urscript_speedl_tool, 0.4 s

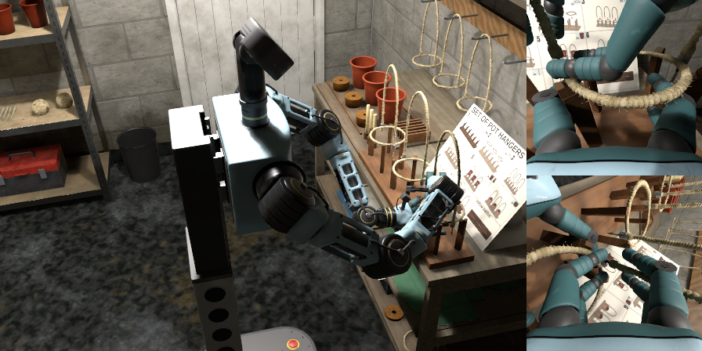R 446 1027 1295, 12 59 80, 10 -81 58, 18, tips 19 -16 130, 19 18 131, -19 18 131, -19 -17 131. L 451 1090 1246, 99 9 8, 8 7 -99, 87, tips 19 52 131, 19 -51 132, -19 -52 131, -19 52 131. Base. Camera 1931, -4 59 81, 100 7 0

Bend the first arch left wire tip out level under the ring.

speedl(in_tool([0.000, 0.000, 0.000, 0.00, 0.00, 0.00]), a=5) # right
rq_move(178) # right
set_thumb([-0.003, -0.005, 0.000]) # right
set_index([0.000, 0.000, 0.000]) # right
set_middle([0.000, 0.000, 0.000]) # right
set_ring([0.000, -0.002, -0.001]) # right
speedl(in_tool([0.001, 0.000, -0.001, 0.00, 0.00, 0.00]), a=5) # left
rq_move(0) # left
set_thumb([0.000, 0.000, 0.000]) # left
set_index([0.000, -0.004, -0.003]) # left
set_middle([0.000, 0.000, 0.000]) # left
set_ring([0.000, 0.000, 0.000]) # left
set_base([0.000, 0.000, 0.000])
